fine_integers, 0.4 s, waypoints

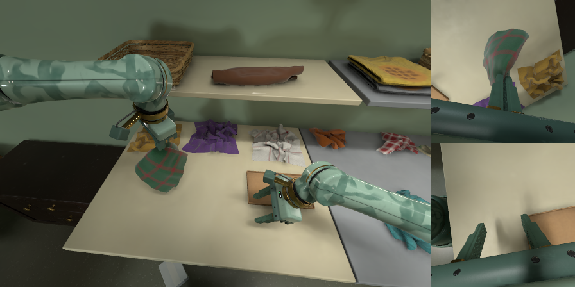R 360 -99 914, 7 50 -86, 100 1 9, 60. L 448 196 1064, 14 16 -98, 64 74 21, 2. Base. Head 6 46. Camera 136 8 1406, 69 7 -72, 10 -100 0
35969,-9928,91354,-19177,-19901,-6074,6030,44764,19552,106402,10699,28537,3064,243,0,0,0,981,7999

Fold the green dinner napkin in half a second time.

35923,-10054,91405,-19178,-19898,-6073,6030,45521,20532,106327,10545,28481,3413,0,-3,-1,-1,985,8005
